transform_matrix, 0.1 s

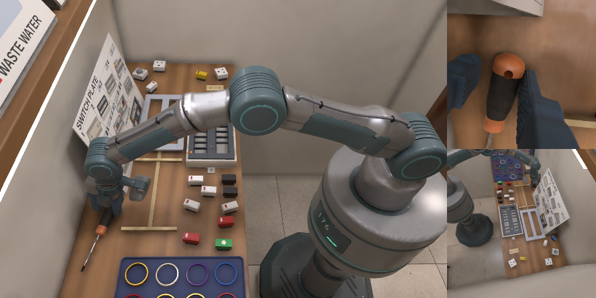R 717 -286 876, 8 -6 -99, -79 61 -10, 43. Base. Camera 666 271 1731, -29 -58 -76, -91 42 4
matrix: -0.612 -0.787 0.077 0.717 -0.791 0.609 -0.064 -0.286 0.003 -0.100 -0.995 0.876; gripper: 0.043
base: 0.000 0.000 0.000

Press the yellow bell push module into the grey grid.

matrix: -0.612 -0.787 0.077 0.717 -0.791 0.609 -0.064 -0.285 0.004 -0.100 -0.995 0.892
